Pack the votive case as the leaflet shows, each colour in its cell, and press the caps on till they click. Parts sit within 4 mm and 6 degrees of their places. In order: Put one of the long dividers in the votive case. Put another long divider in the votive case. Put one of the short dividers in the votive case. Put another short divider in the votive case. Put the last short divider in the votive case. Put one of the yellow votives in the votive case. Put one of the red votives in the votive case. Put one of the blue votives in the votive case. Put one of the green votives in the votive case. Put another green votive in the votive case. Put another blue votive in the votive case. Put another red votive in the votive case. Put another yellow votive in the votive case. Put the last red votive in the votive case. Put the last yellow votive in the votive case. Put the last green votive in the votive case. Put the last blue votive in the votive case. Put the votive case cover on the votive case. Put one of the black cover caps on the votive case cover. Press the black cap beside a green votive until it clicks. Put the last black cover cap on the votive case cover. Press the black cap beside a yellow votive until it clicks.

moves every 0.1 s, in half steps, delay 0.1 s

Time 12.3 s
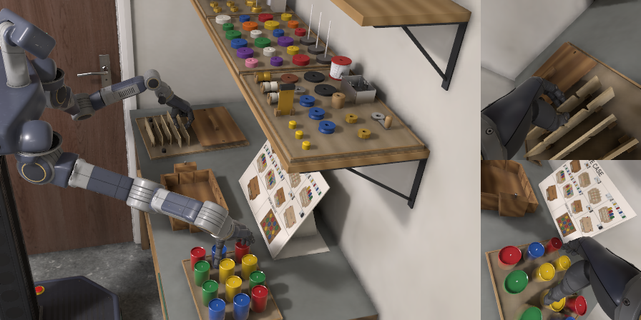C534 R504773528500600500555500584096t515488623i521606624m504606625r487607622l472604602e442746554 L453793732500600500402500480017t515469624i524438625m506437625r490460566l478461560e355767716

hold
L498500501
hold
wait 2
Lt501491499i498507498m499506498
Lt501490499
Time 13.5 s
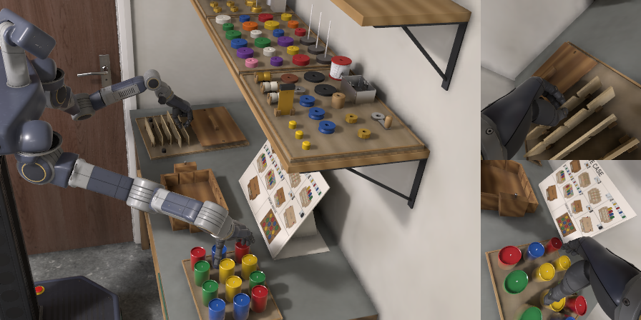C534 R504773528500600500555500584096t515488623i521606624m504606625r487607622l472604602e442746554 L453793732500600500402500480000t516459623i521444623m504445622r490460566l478461560e355767716

Lt501485494
Lm500506498
Lt502486494m501506497
hold
hold
L499474498
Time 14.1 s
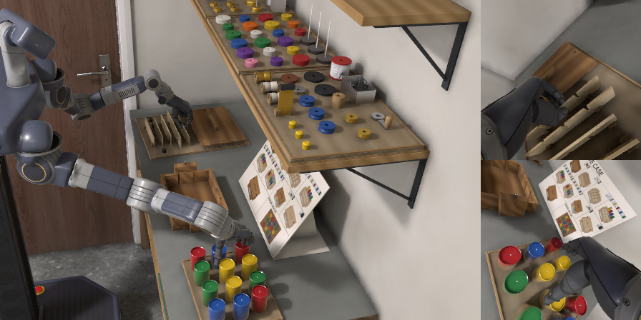C534 R504773528500600500555500584096t515488623i521606624m504606625r487607622l472604602e442746554 L453793732500600500402500480000t516458623i521443623m505446623r490460566l478461560e355767716

L499450498
L499438498e512468521
L498440496e511468519
L500442491e514470515
L503446483e518474514
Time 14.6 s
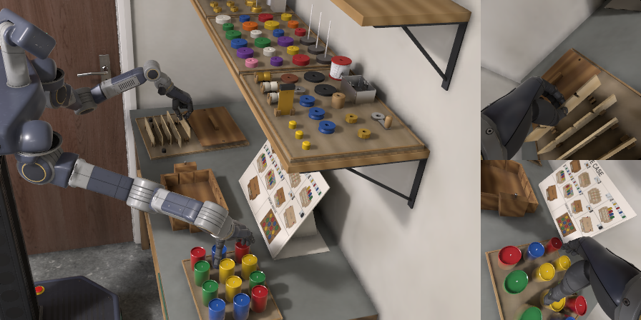C534 R504773528500600500555500584096t515488623i521606624m504606625r487607622l472604602e442746554 L454781731500600500402500480000t517458623i521443623m505446622r490460566l478461560e357762720

R497500499 L505450464e520478510
L511456444e527482505
L517468419500502500500e534486497
L521482399e542492491
L522492392501502502500e547496487
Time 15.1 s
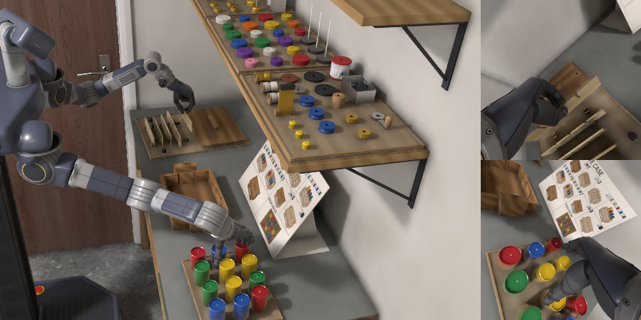C534 R504773528500600500555500584096t515488623i521606624m504606625r487607622l472604602e442746554 L456769719500600500402500480000t517458623i521443623m505446622r490460566l478461560e363756722

L522496392499502503500e554496483
L524498391e557494480
L523500390498502501500e560492476
L521498390e563490470
L522498392501502502500e567490464
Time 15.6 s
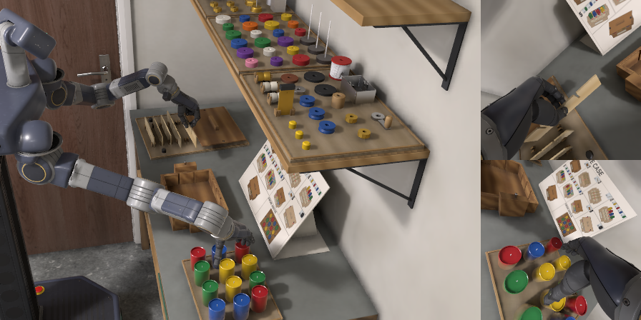C534 R504773528500600500555500584096t515488623i521606624m504606625r487607622l472604602e442747554 L463769690498600499402498482000t517458623i521443623m505446622r490460566l478461560e377755717

L524498391e568484461
L524500391498502501500
L522500392498502501500
L522498392
L522498392500502500500e563478437
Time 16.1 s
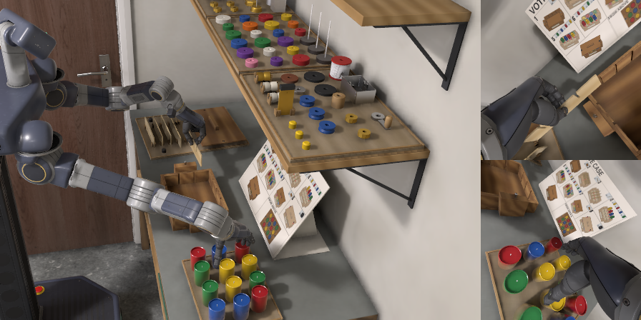C534 R504773528500600500555500584096t515488623i521606624m504606625r487607622l472604602e442747554 L470769660497600499401497484000t517458623i521443623m505446622r490460566l478461560e395751706

L522498392e559474434
L522498392500502500500e554476428
L522498392498502501500e549478421
L522498392498502501500e543478418
L520500402e536480421
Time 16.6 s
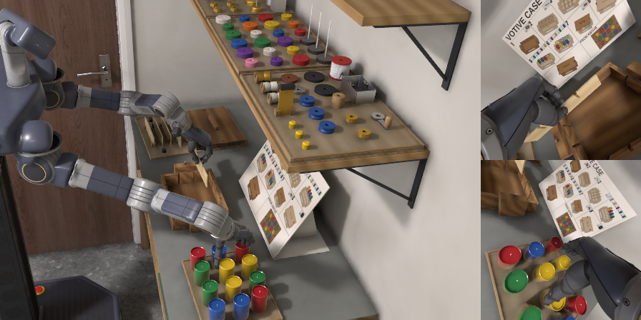C534 R504773528500600500555500584096t515488623i521606624m504606625r487607622l472604602e442746554 L477769630495600499401495485000t517458623i521443623m505446622r490460566l478461560e411745687

L509500440500502500500
L502498481
hold
hold
hold
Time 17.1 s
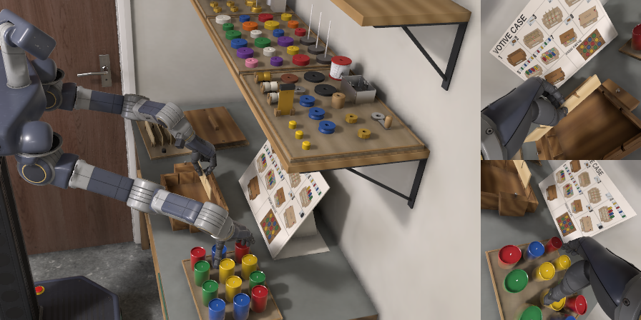C534 R504773528500600500555500584096t515488623i521606624m504606625r487607622l472604602e442747554 L480769616495600500401495486000t517458623i521443623m505446622r490460566l478461560e416742676

hold
L495520503501504497500
L492540506500506496500
L493548508499504498500
L495546504500502500500
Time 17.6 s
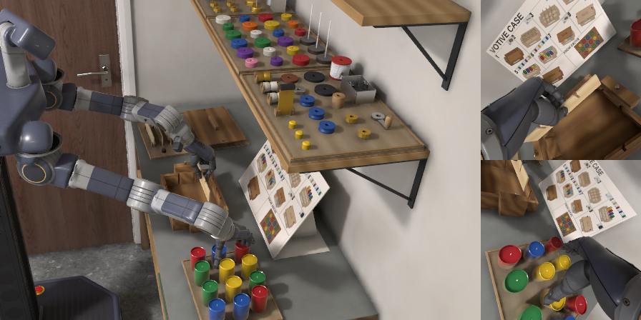C534 R504774528500600500555500583096t515488623i521606624m504606625r487607622l472604602e442747554 L480773617496600500401496489000t517458623i521443623m505446622r490460566l478461560e414746677

L498534501
L501518502
L499510503
L496508502
L496504502
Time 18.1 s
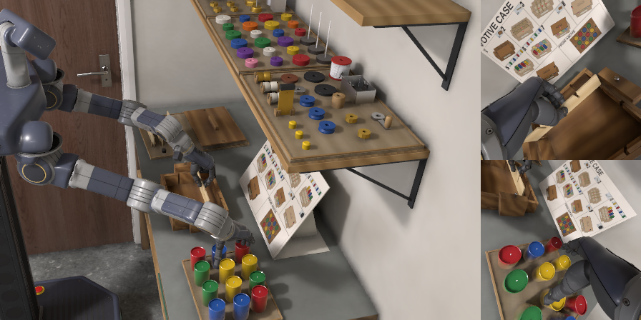C534 R504774528500600500555500583096t515488623i521606624m504606625r487607622l472604602e442747554 L480781617496600500401496490000t517458623i521443623m505446622r490460566l478461560e412750678

hold
hold
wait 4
L496516502
L496534502e493512503
L497542504e493514503
